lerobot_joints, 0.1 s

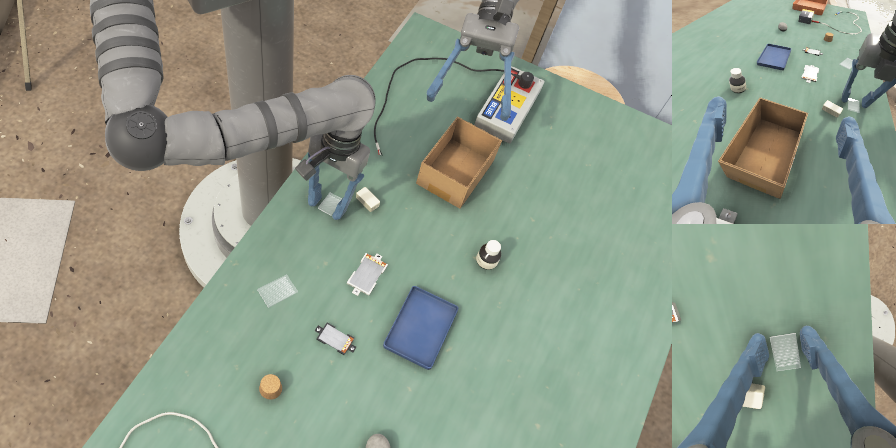R joints 73 20 -96 108 -152 114 110, 432 -45 18, 9 -15 -98, -84 -54 0, 37. L joints 3 96 -41 138 120 11 119, 419 242 157, 66 -63 -41, -71 -70 -5, 124. Camera 1057 -409 1144, -44 27 -86, 44 90 6
{"right_j1.pos": 72.5, "right_j2.pos": 20.0, "right_j3.pos": -95.5, "right_j4.pos": 107.8, "right_j5.pos": -152.0, "right_j6.pos": 113.6, "right_j7.pos": 109.9, "right_grip.pos": 30, "left_j1.pos": 2.6, "left_j2.pos": 96.1, "left_j3.pos": -41.1, "left_j4.pos": 138.1, "left_j5.pos": 119.9, "left_j6.pos": 11.0, "left_j7.pos": 118.7, "left_grip.pos": 100}

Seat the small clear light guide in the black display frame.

{"right_j1.pos": 72.8, "right_j2.pos": 19.9, "right_j3.pos": -97.0, "right_j4.pos": 107.2, "right_j5.pos": -151.0, "right_j6.pos": 111.4, "right_j7.pos": 111.1, "right_grip.pos": 30, "left_j1.pos": 2.6, "left_j2.pos": 96.0, "left_j3.pos": -41.0, "left_j4.pos": 138.0, "left_j5.pos": 120.0, "left_j6.pos": 10.8, "left_j7.pos": 118.7, "left_grip.pos": 100}
